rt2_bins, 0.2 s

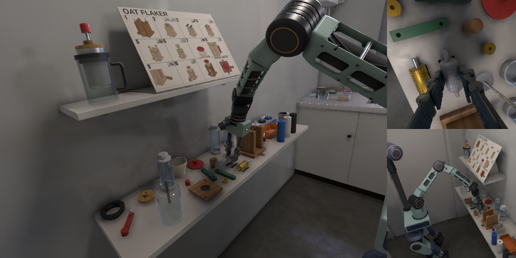R 605 -48 56, 21 0 -98, 98 1 21, 29. Base. Camera 108 597 480, 71 -62 -33, -68 -73 -11

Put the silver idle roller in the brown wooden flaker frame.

0 116 119 154 127 113 127 215 128 128 128
